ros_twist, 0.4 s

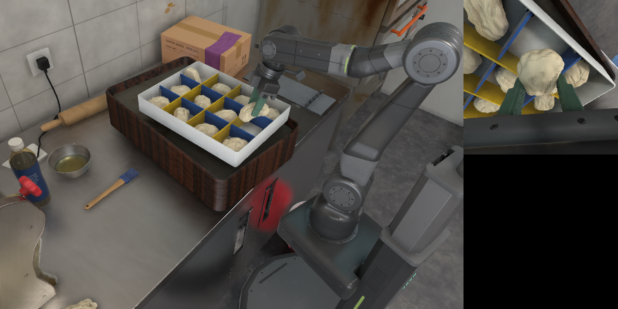R 387 94 1079, 12 21 -97, -87 50 0, 41. Base. Camera -266 757 1766, 53 -48 -69, -61 -79 8

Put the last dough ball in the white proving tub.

twist: {linear: {x: 0.001, y: 0.000, z: -0.132}, angular: {x: 0.00, y: 0.00, z: 0.00}}
gripper: {position: 0.040}
cmd_vel: {linear: {x: 0.000, y: 0.000}, angular: {z: 0.000}}
